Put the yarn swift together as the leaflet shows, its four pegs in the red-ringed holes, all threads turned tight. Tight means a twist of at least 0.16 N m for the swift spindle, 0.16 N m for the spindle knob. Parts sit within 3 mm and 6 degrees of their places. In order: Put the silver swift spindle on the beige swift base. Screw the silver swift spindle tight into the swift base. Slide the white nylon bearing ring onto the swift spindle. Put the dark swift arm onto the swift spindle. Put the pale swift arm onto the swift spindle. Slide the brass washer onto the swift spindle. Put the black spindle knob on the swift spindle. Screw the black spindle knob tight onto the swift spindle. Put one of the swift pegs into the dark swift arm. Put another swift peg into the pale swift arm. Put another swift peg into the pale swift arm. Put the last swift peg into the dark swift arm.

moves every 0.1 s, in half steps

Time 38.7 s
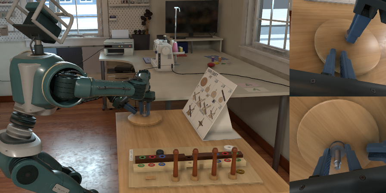C517 R496650655500600500414500550031e488593581 L485651669582552474470500405012e366638684

R502502500500610500500
R502502500500610500500e496512500
R502502500502610498500
R502502500502610498500
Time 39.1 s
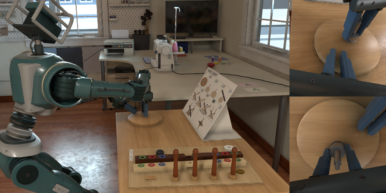C517 R496650655500600500477500597031e487595581 L485651669582552474470500405012e366638684

R502502500502610500500
R502502500502610500500
R502502500502610500500
R502502500502610498500e496514500
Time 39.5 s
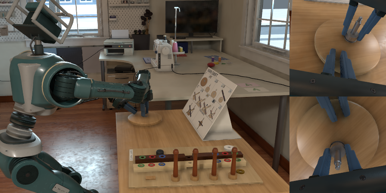C517 R496650655500600500554500584031e487596581 L485651669582552474470500405012e366638684

R502502500502610498500
R502502500502610498500
R502502500502612498500
R502502500502610498500
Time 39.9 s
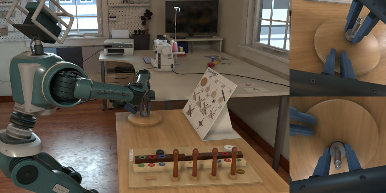C517 R496650655500600500598500518031e486599581 L485651669582552474470500405012e366638684

R502502500502608498500
R502502500502610498500e492520503
R502502500502610498500
R502502500500610498500
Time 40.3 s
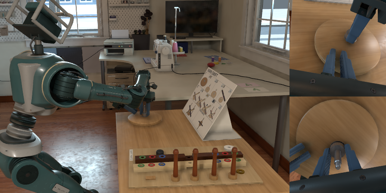C517 R496650655500600500586500449031e484602582 L485651669582552474470500405012e366638684

R502502500500610500500
R502502500500610500500
R502502500500610498500
R502502500502610498500
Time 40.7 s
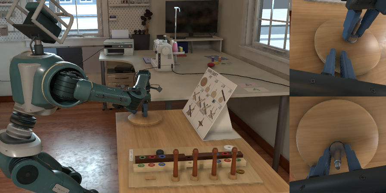C517 R496650655500600500513500401031e483604582 L485651669582552474470500405012e366638684

R502502500502608498500
R502502500500610500500
R502502498500610500500
R502502498502610498500e486522505
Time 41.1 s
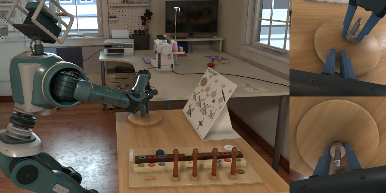C517 R496650655500600500437500422031e481607583 L485651669582552474470500405012e366638684

R502502498502610498500
R500502498500604500500
R500502500500564500500
R500502500500524500500
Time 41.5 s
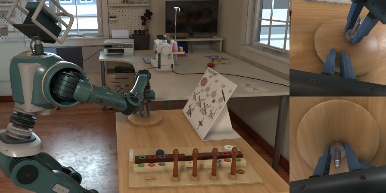C517 R496650655500600500402500479031e479610584 L485651669582552474470500405012e366638684

hold
hold
R500502498500500500510
hold
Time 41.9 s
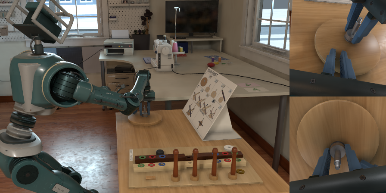C517 R496650655500600500402500481032e479611584 L485651669582552474470500405012e366638684

hold
hold
R500500502500492500500
R500500502500456500500
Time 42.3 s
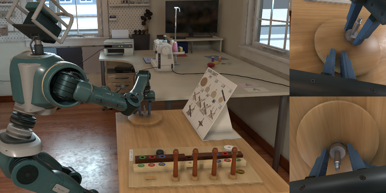C517 R496650655500600500402500479041e479611584 L485651669582552474470500405012e366638684

R502500502498416500500
R502502500498396500500
R500502500498394500500
R500500500500394502500
